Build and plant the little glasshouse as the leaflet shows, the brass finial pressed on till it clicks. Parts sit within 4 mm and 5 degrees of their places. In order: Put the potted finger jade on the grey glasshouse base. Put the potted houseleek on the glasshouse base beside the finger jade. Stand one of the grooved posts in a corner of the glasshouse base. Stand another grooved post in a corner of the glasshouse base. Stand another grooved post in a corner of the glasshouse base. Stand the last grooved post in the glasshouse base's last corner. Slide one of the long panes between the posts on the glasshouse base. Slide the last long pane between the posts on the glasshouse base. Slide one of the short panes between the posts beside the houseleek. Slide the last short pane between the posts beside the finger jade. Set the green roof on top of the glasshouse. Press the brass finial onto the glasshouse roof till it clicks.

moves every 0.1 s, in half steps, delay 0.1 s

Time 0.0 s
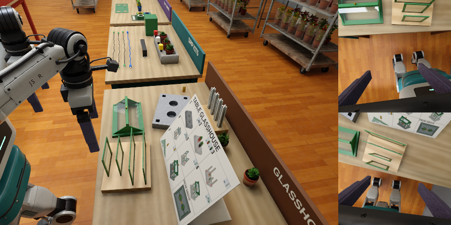C541 R450617355499600500528500404128e418566289 L393618396500600499528500404128e350572454

hold
R500496500 L500496500
R500482500e500482500 L500482500e500482500
R500466500e500464500 L500466500e500464500
R500454500e500456500 L500454500e500456500
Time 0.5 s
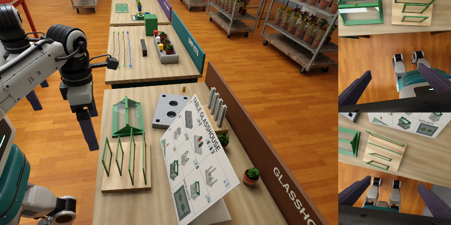C541 R450614355499600500528500404128e418565289 L393615396500600499528499404128e349570454

R500446500e499458503 L500448500e501456497
R500452500e499458503 L500452500e501458497
R500460500e500460500 L500458500e500460500
R500462500e500460500 L500462500e500460500
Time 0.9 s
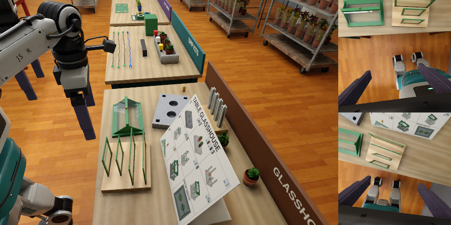C541 R450603355499600500528500404128e418555289 L392605396500600500528500404128e350561453

R500460500e500460500 L500462500e500460500
R500464500e502460499 L500464500e501460502
R500474500e502460495 L500474500e500462504
hold
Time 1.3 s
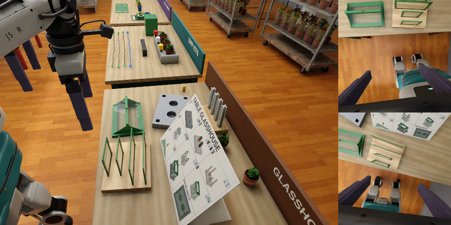C541 R450595355500600500528500404128e418546289 L393597396500600500528500404128e350552453

hold
hold
L500496500
hold
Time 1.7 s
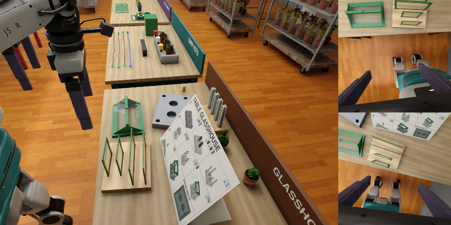C541 R450595355499600500528500404128e418543289 L393596396500600499528499404128e350550454

B500500501
B500500510
B500500526
R499500503 B500500543
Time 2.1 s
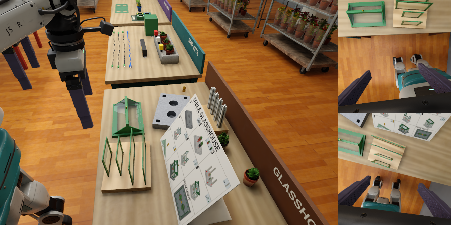C541 R450595357499600500530500405128e418543290 L391596396500600500530500404128e348549454

L497500504 B500500556
B500500564
R499498503 B500500567
B500500565
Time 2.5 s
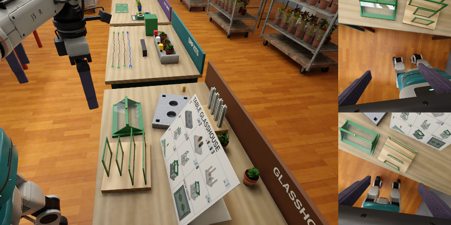C541 R445595376499600500546500411128e425543302 L380596405500600499546499411128e330550454

R500500500 B500500558
B500500547
B500500532
R501500497 L502500499 B500500515
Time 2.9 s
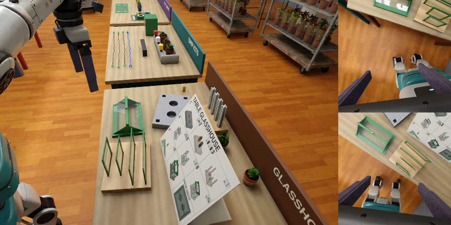C541 R438595392500600499560500420128e430544318 L369596410500600499560499420128e310550450

R503500496 L504500498 B506500506
B517500507
B532500514
B544501521
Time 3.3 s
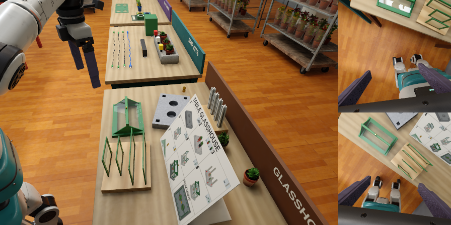C541 R440594397500600500562500422128e434543323 L371596413501600500562500421128e309549450

L503502505 B554501525
B559502528
B560502529
B557502528
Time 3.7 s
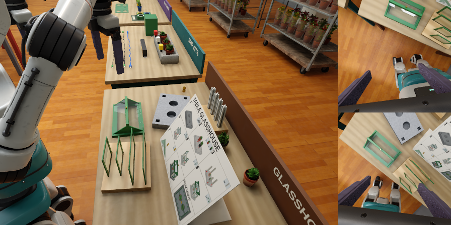C541 R454595420500600500568500427128e451543343 L383596431500600500568500427128e318550462

B552501525
R497498499 B542500520
B530500514
R497498495 B516500508
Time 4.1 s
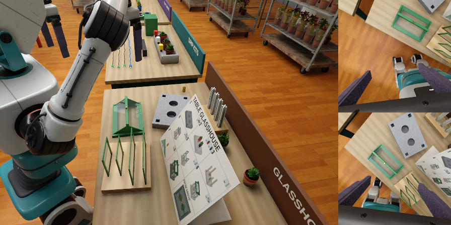C541 R464595442499600499573500432128e468544367 L394596447500600499573499431128e326550474

hold
hold
hold
hold
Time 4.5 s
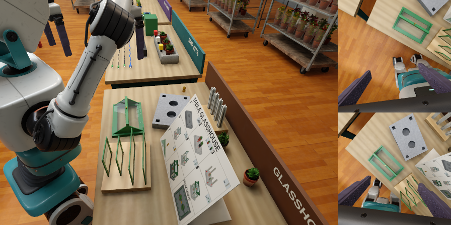C541 R465594443500600500574500432128e471544371 L394596448500600500573499432128e327550476

hold
hold
hold
R516496483496502497500
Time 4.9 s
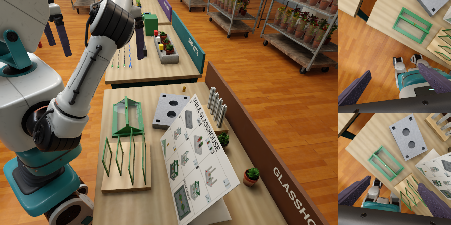C541 R465595443500600500574500432128e471543370 L394596449500600500573500432128e327550476

R532494463495504494500
R550490440490504489500
R561486427486506487500e508490460
R568484419485508485500e505490457
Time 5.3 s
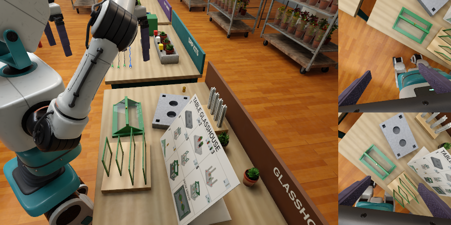C541 R473593434505600494572492431128e473543366 L394596449500600500573499432128e327550476

R570484418484506486500e506492456
R568484419485506488500e508496460
R563484426486506487500e508498464
R552488439487506489500e506500472
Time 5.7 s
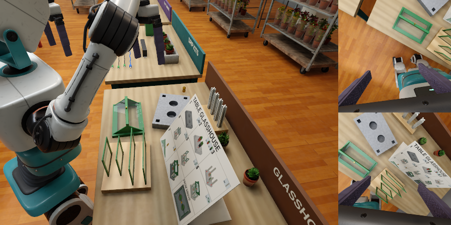C541 R489590417515598484566478428128e475541356 L394596449500600500573499432128e327549476

R536490456491504491500
R519494476
hold
R500500500
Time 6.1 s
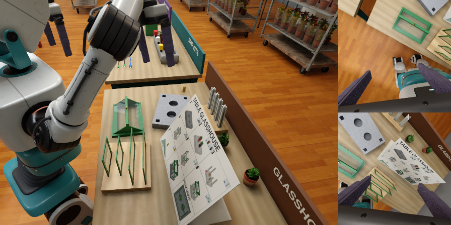C541 R495588409519596479563471428128e477541351 L394596449500600500573499432128e327550476

hold
hold
hold
R518510500500496500460
R540522499503492501460
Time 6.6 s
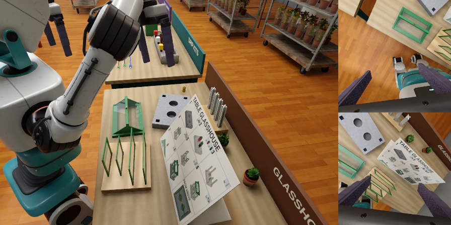C541 R495588409519596478563471428128e477541351 L394596449500600500573500432128e327550476

R563536496507488501460
R580546494509484500500
R588550495509482500500e538532469
R589550497509482500474e535532473
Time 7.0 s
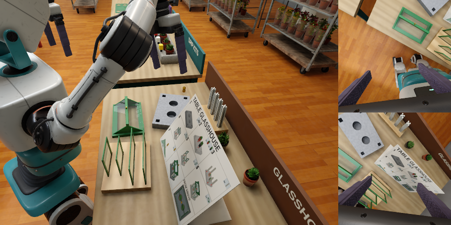C541 R508595409520597484570474433112e484546347 L394596449500600500573499432128e327550476

R589550497509480500500e535536473
R589550494510480502500e534540475
R589550494510482502500e539548480
R589550497510482502500e541554483
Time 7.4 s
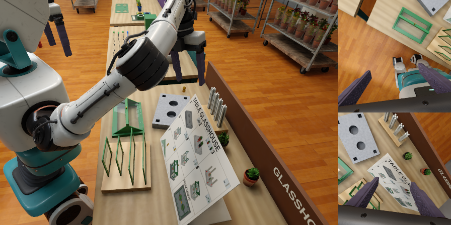C541 R527606409521598494579480442086e492554342 L394596449500600500573499432128e327550476

R586552496510482502500
R585554494510482502500
R581558496510480502500e529554496
R577564496510480502500e530556500
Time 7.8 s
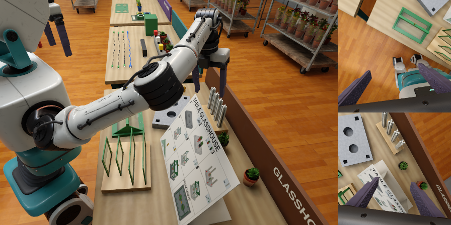C541 R546618408518598503587486452086e500565340 L394596449500600500573499432128e327549476

R571574497508482503500e522550502
R562578497508482503500
R551584498508482503500
R543590500508482503500
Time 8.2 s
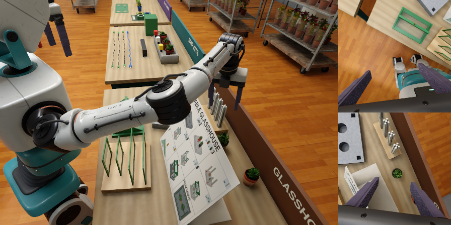C541 R562633407514598512593491465086e505577342 L394596449500600500573499432128e327550476

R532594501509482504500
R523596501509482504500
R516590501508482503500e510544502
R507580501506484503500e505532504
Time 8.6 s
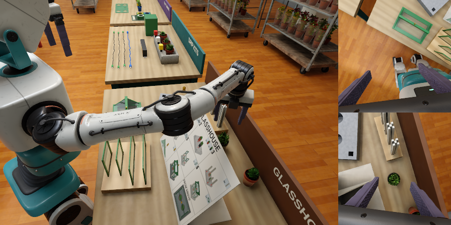C541 R569654408508598520597496477086e508588343 L394596449500600500573499432128e327550476

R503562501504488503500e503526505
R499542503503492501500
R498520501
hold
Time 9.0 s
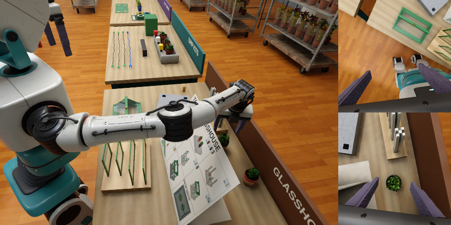C541 R570668408504597523599499487086e510595344 L394596449500600500573499432128e327549476

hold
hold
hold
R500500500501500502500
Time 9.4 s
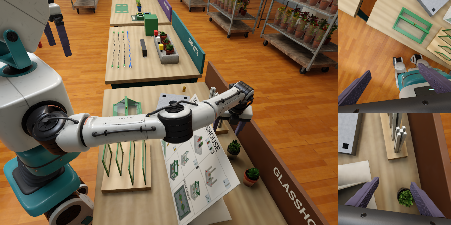C541 R570668408504597524599499487086e510595344 L394596449500600500573500432128e327549476

hold
R502498499500502500500
R508484494500512500500
R515474485500520500500
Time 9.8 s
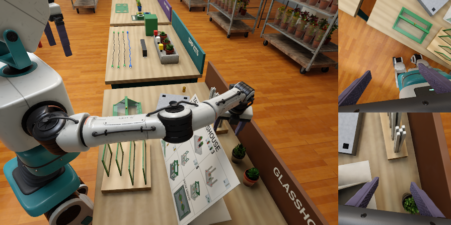C541 R570668408504597524599500487086e510595344 L394596449500600500573500432128e327550476

R525476471500528500500
R534486462500530500500
R539494457500532500500
R536500456501532502500
